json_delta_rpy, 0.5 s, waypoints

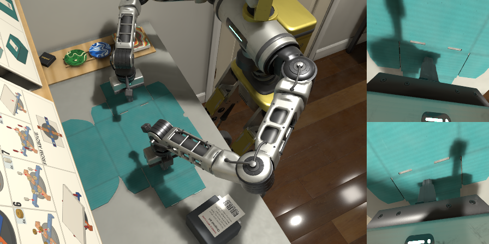R 428 -158 15, 2 0 -100, 100 -1 2, 0. L 425 158 15, -1 0 -100, -100 0 1, 0. Base. Camera 604 644 1037, -25 -50 -83, -90 43 2

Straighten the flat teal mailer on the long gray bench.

{"right": {"position": {"x": -3.2, "y": -1.2, "z": -7.2}, "rotation": {"roll": 0.1, "pitch": 1.0, "yaw": -1.1}}, "left": {"position": {"x": 8.9, "y": 0.7, "z": -7.1}, "rotation": {"roll": -0.2, "pitch": -0.8, "yaw": -1.2}, "grip": 0.01}}
